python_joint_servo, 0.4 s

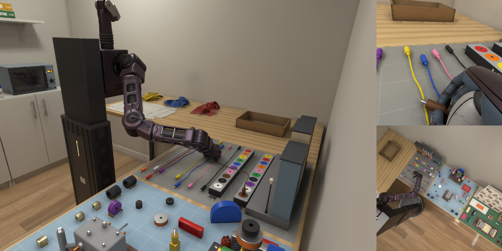R joints -42 31 65 78 96 -66 -26, 160 -551 -1, 31 44 -84, 82 -57 0, 0, tips 15 30 89, 15 50 91, 5 36 58, -8 33 52, -18 33 47. Torso joints 662. Base. Camera -648 -1025 490, 75 56 -35, 60 -80 3
arm.servo_j([-0.734, 0.546, 1.133, 1.357, 1.674, -1.153, -0.456])
arm.gripper.move(0.000)
arm.move_thumb(0.015, 0.030, 0.089)
arm.move_index(0.015, 0.050, 0.091)
arm.move_middle(0.005, 0.036, 0.058)
arm.move_ring(-0.008, 0.033, 0.052)
arm.move_little(-0.018, 0.033, 0.047)
torso.move(0.662)
base.move(0.000, 0.000, 0.000)

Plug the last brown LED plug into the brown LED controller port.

arm.servo_j([-0.750, 0.546, 1.145, 1.381, 1.675, -1.161, -0.431])
arm.move_thumb(0.016, 0.038, 0.086)
arm.move_index(0.017, 0.041, 0.087)
arm.move_middle(0.005, 0.036, 0.055)
arm.move_ring(-0.008, 0.033, 0.049)
arm.move_little(-0.017, 0.033, 0.046)
